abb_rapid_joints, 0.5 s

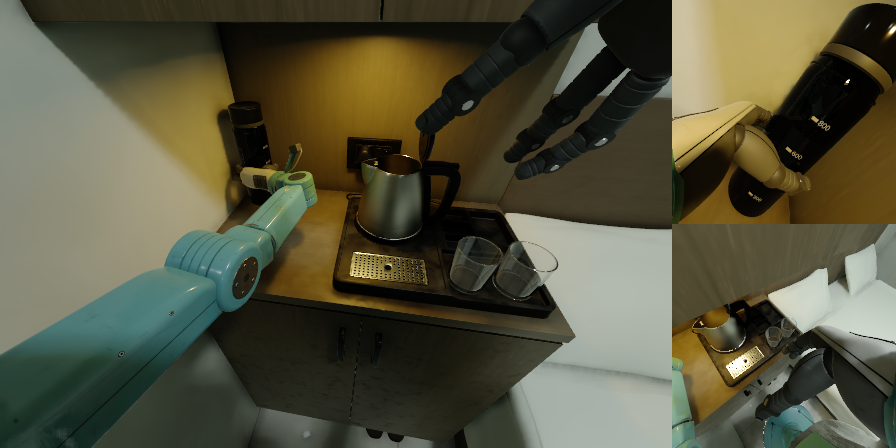R joints 157 27 -91 108 -58 100 -23, 363 -67 363, 22 50 -84, 40 -83 -38, 89, tips 15 -4 125, 21 99 126, 4 101 126. L joints 75 -6 -6 21 -77 -66 170, 778 334 100, 91 34 -23, 35 -94 0, 81, tips 15 -1 124, 21 -100 125, 4 -94 125. Torso joints 279. Camera 164 13 430, 77 12 -63, 16 -99 0
T_ROB_R: MoveAbsJ [156.9,26.9,-91.2,108.0,-58.3,99.9,-22.9], vmax, fine, tool0;
T_ROB_R: g_MoveTo 88.9;
T_ROB_R: Set_thumb [15.0,-3.7,125.4];
T_ROB_R: Set_index [21.2,99.0,126.2];
T_ROB_R: Set_middle [4.1,101.5,125.6];
T_ROB_L: MoveAbsJ [75.3,-6.2,-5.8,20.7,-76.9,-66.2,170.0], vmax, fine, tool0;
T_ROB_L: g_MoveTo 81.2;
T_ROB_L: Set_thumb [15.5,-1.0,124.4];
T_ROB_L: Set_index [20.7,-99.8,125.3];
T_ROB_L: Set_middle [4.2,-94.5,125.2];
Set_torso [279.5];

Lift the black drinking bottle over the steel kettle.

T_ROB_R: MoveAbsJ [157.2,25.7,-92.0,105.8,-54.6,101.8,-18.4], vmax, fine, tool0;
T_ROB_R: g_MoveTo 96.0;
T_ROB_R: Set_thumb [15.2,-9.0,124.7];
T_ROB_R: Set_index [21.2,102.6,125.6];
T_ROB_R: Set_middle [4.1,102.7,125.5];
T_ROB_L: MoveAbsJ [68.6,-7.0,-4.8,36.6,-75.2,-67.8,159.9], vmax, fine, tool0;
T_ROB_L: g_MoveTo 59.1;
T_ROB_L: Set_thumb [18.0,-45.3,117.3];
T_ROB_L: Set_index [20.6,-69.6,126.7];
T_ROB_L: Set_middle [4.1,-79.1,124.2];
